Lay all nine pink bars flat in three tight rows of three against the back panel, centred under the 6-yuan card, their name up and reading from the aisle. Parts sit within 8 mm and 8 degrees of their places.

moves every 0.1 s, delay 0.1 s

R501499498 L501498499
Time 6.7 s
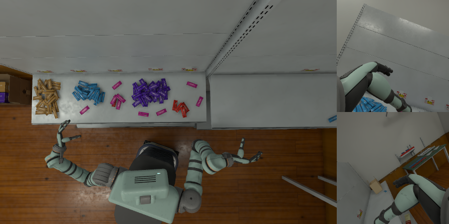C587 R593700218563520575576503435080t513490603i518589604m503590605e543765208 L368734237582522552541541418081t513510603i518411604m503411605e368787151

R500495497e494497500 L500495498e497491492
R499486496501500500500e485488499 L500487497501500500500e492475479
R499476495e481479494 L499478496e489463475
R500473495501500500500e482475490 L499474496501500500500e488458478
R500473498e485476489 L500473497e487459482
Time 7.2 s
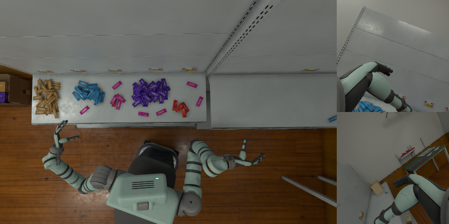C587 R592691217563518576576504436080t513490603i518589604m503590605e535755207 L368725236582521553541542419081t513510603i518411604m503411605e363772141

R501478501e489479488 L501476499e489464487
R502482502e491482487 L502479501e490467490
R502486502499500500500e491485486 L502484502499500500500e492471491
R502493501e491492486 L501491501e495478493
R501500501e494499492 L501498500e498489496
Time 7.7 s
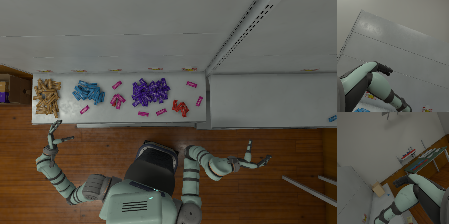C587 R593682218563519575576503435080t513490603i518589604m503590605e530745199 L368716237583521552541541419081t513510603i518411604m503411605e358755135

R501501500 Le499497499
hold
hold
hold
L502498499499500500500
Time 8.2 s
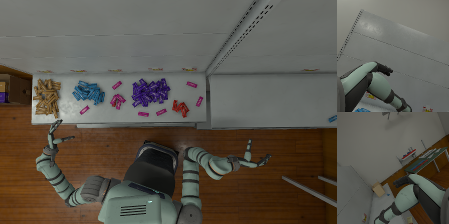C587 R593683218563519575576503435080t513490603i518589604m503590605e529746199 L368716238582522552541541419081t513510603i518411604m503411605e358754135

L510503507497503500500e495501510
L526511519494509500500e490504524
L544518531491514501500e484503538
L561524537487517504500e481500550
L574529537484519508500e480495561
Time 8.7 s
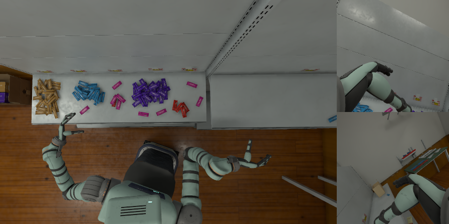C587 R593683218563519575576503435080t513490603i518589604m503590605e529746199 L388725250590530531523528407081t513510603i518411604m503411605e352756151

L579533531483518513500e482489567
L576536523485516518500e485482568
L566535516488512522500e489475565
L551534511491507524500
L534530508494503524500e496469549
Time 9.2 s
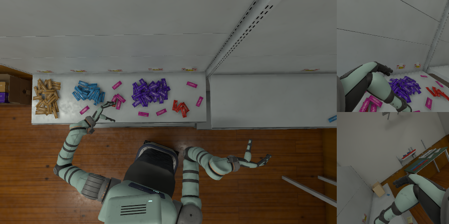C587 R593683218563519575576503435080t513490603i518589604m503590605e529746199 L423745262581559498493506400081t513510603i518411604m503411605e345749179

L519523506498501520500e497470537
L509515504500499515500e499477525
L504507502500499509500e500487515
L501501500e501495507
Le501499503
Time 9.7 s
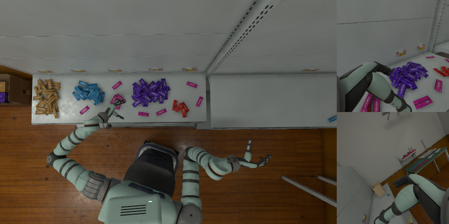C587 R593683218563519575576503435080t513490603i518589604m503590605e529746199 L430756265561579494492500400081t513510603i518411604m503411605e344736197

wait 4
L501497498
L501496497
L501497498
hold
hold
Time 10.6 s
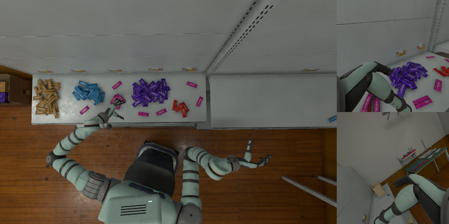C587 R593683218563519575576503435080t513490603i518589604m503590605e529746199 L430755264561579494491500400081t513510603i518411604m503411605e344735197

hold
Lm500502500
Li498500500m500517498
Li496500500m500540486
Li496500500m501547466
Li497500500m502533462
Lm501513472
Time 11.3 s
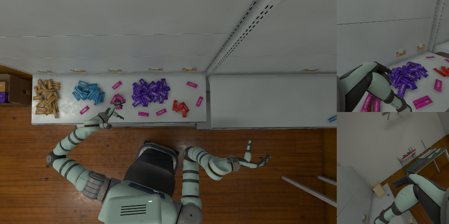C587 R593682218563519575576503435080t513490603i518589604m503590605e529746199 L430755264561579494492500400062t513510603i514411604m504461575e344735197

Lm501503488
hold
Lm500500499
R502499497500501500500
R505497494501503499500
R509494488503507496500e508505495
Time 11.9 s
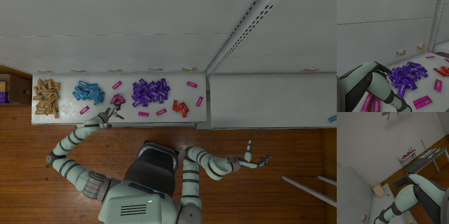C587 R593682218564519575576503435080t513490603i518589604m503590605e530746199 L430755264561579494491500400061t513511603i513411604m505463563e344735197

R514492481505511492500e512510492
R517488475507514488500e517513489
R517483471508516483500e522515486
R513477468509517478500e526517482
R508472467510516473500e530518477
